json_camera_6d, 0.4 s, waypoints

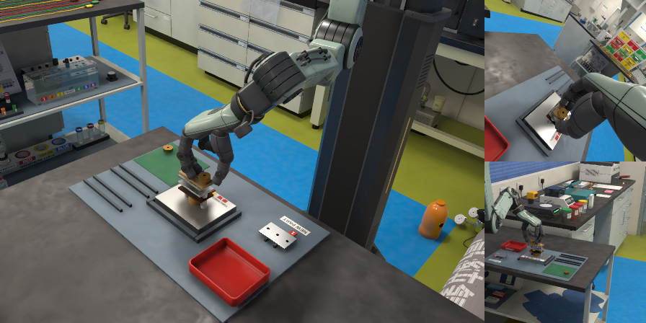R -73 23 901, -7 83 55, -88 -32 36, 33, tips 19 30 149, 31 82 150, 8 82 150, -13 48 80. Base. Camera 641, 8 -83 -56
{"arm": {"position": [-0.073, 0.023, 0.901], "rotation": [-0.472, 0.460, -0.752, -0.879, -0.316, 0.358], "gripper": 0.033, "thumb": [0.019, 0.030, 0.149], "index": [0.031, 0.082, 0.150], "middle": [0.008, 0.082, 0.150], "ring": [-0.013, 0.048, 0.080]}, "base": [0.000, 0.000, 0.000]}

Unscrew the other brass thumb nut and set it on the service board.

{"arm": {"position": [-0.074, 0.023, 0.901], "rotation": [-0.471, 0.462, -0.752, -0.879, -0.314, 0.358], "gripper": 0.018, "thumb": [0.019, 0.038, 0.149], "index": [0.031, 0.075, 0.150], "middle": [0.008, 0.074, 0.150], "ring": [-0.013, 0.048, 0.079]}, "base": [0.000, 0.000, 0.000]}
